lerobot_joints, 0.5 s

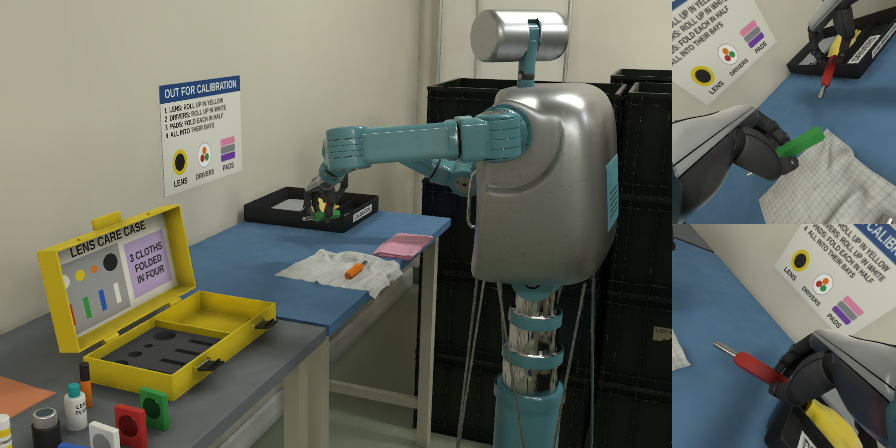R joints 48 14 -20 80 27 -71 2, 646 -172 943, 12 7 -99, 95 29 13, 15, tips 15 32 124, 22 61 124, 5 63 125. L joints 91 28 -99 95 54 -53 68, 558 49 948, -4 -14 -99, -97 26 0, 10, tips 16 -35 124, 22 -60 125, 5 -60 125. Torso joints 325. Base. Camera -348 1809 1462, 43 -87 -26, -90 -44 1
{"right_j1.pos": 48.3, "right_j2.pos": 14.0, "right_j3.pos": -20.2, "right_j4.pos": 80.5, "right_j5.pos": 26.9, "right_j6.pos": -71.2, "right_j7.pos": 2.1, "right_grip.pos": 16, "right_thumb_x.pos": 15.1, "right_thumb_y.pos": 32.0, "right_thumb_z.pos": 124.0, "right_index_x.pos": 21.8, "right_index_y.pos": 60.8, "right_index_z.pos": 124.5, "right_middle_x.pos": 4.7, "right_middle_y.pos": 63.0, "right_middle_z.pos": 125.3, "left_j1.pos": 91.3, "left_j2.pos": 27.9, "left_j3.pos": -99.1, "left_j4.pos": 94.6, "left_j5.pos": 53.6, "left_j6.pos": -53.4, "left_j7.pos": 68.4, "left_grip.pos": 10, "left_thumb_x.pos": 16.0, "left_thumb_y.pos": -35.0, "left_thumb_z.pos": 123.7, "left_index_x.pos": 21.8, "left_index_y.pos": -59.9, "left_index_z.pos": 125.1, "left_middle_x.pos": 4.5, "left_middle_y.pos": -60.2, "left_middle_z.pos": 124.8, "t1.pos": 324.9, "forward.pos": 0.0, "left.pos": 0.0, "turn_left.pos": 0.0}

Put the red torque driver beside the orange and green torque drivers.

{"right_j1.pos": 48.5, "right_j2.pos": 14.0, "right_j3.pos": -20.1, "right_j4.pos": 79.8, "right_j5.pos": 27.2, "right_j6.pos": -70.8, "right_j7.pos": 1.8, "right_grip.pos": 0, "right_thumb_x.pos": 17.2, "right_thumb_y.pos": 54.1, "right_thumb_z.pos": 115.9, "right_index_x.pos": 20.9, "right_index_y.pos": 49.2, "right_index_z.pos": 120.0, "right_middle_x.pos": 4.3, "right_middle_y.pos": 53.9, "right_middle_z.pos": 121.3, "left_j1.pos": 91.3, "left_j2.pos": 27.4, "left_j3.pos": -99.1, "left_j4.pos": 93.9, "left_j5.pos": 54.0, "left_j6.pos": -53.4, "left_j7.pos": 68.1, "left_grip.pos": 0, "left_thumb_x.pos": 17.6, "left_thumb_y.pos": -45.1, "left_thumb_z.pos": 120.6, "left_index_x.pos": 20.9, "left_index_y.pos": -50.9, "left_index_z.pos": 122.0, "left_middle_x.pos": 4.6, "left_middle_y.pos": -57.5, "left_middle_z.pos": 123.9, "t1.pos": 324.9, "forward.pos": -53.2, "left.pos": 42.0, "turn_left.pos": 3.2}
